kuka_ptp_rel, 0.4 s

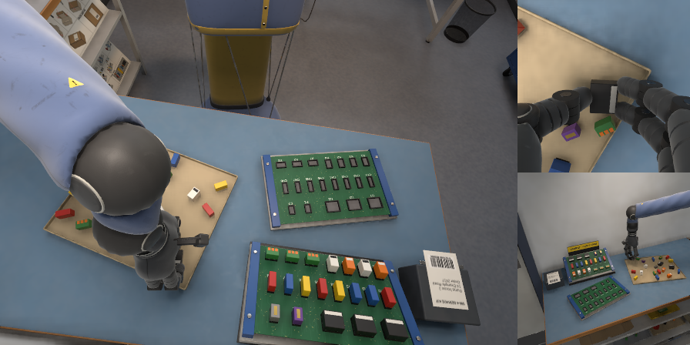R joints 113 29 -123 84 -71 22 150, 890 -230 64, 1 0 -100, 99 -11 1, 24, tips 0 -24 176, 15 23 178, -15 23 178. Torso joints 593. Camera 986 -111 657, -42 13 -90, 12 99 9

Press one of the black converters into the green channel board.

PTP_REL {A1 2.67, A2 -2.25, A3 -1.02, A4 2.72, A5 1.03, A6 1.82, A7 -11.51}
GRIP(9.5)
